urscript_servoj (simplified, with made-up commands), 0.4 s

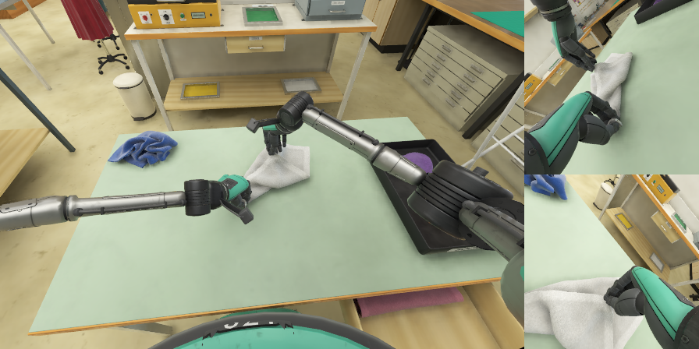R joints 54 26 -59 76 42 -65 26, 584 -93 876, -13 -5 -99, 95 29 -13, 0, tips 15 48 123, 21 50 125, 3 49 126, -12 47 121, -28 49 109. L joints 67 38 -103 105 20 -42 65, 440 16 820, 7 -5 -100, -83 55 -9, 0, tips 18 -45 122, 24 -57 125, 4 -53 124, -13 -50 122, -28 -52 109. Torso joints 328. Base. Head -6 49. Camera 99 -8 1378, 62 -7 -78, -10 -99 1
right: servoj([0.9494, 0.4455, -1.0343, 1.3256, 0.7260, -1.1354, 0.4490])
right: rq_move(255)
right: set_thumb([0.015, 0.048, 0.123])
right: set_index([0.021, 0.050, 0.125])
right: set_middle([0.003, 0.049, 0.126])
right: set_ring([-0.012, 0.047, 0.121])
right: set_little([-0.028, 0.049, 0.109])
left: servoj([1.1664, 0.6679, -1.7946, 1.8339, 0.3571, -0.7396, 1.1361])
left: rq_move(255)
left: set_thumb([0.018, -0.045, 0.122])
left: set_index([0.024, -0.057, 0.125])
left: set_middle([0.004, -0.053, 0.124])
left: set_ring([-0.013, -0.050, 0.122])
left: set_little([-0.028, -0.052, 0.109])
set_torso([0.328])
set_base([0.000, 0.000, 0.0000])
set_head([-0.1012, 0.8500])

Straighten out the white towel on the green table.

right: servoj([0.8661, 0.5799, -1.0063, 1.5647, 0.6407, -1.0842, 0.5532])
right: set_thumb([0.021, 0.081, 0.101])
right: set_index([0.019, 0.030, 0.115])
right: set_middle([0.006, 0.035, 0.119])
left: servoj([1.1658, 0.6670, -1.7954, 1.8303, 0.3583, -0.7375, 1.1352])
left: set_thumb([0.020, -0.076, 0.104])
left: set_index([0.019, -0.035, 0.115])
left: set_middle([0.005, -0.044, 0.119])
left: set_little([-0.027, -0.052, 0.109])
set_base([0.000, 0.000, 0.0002])
set_head([-0.1012, 0.8511])
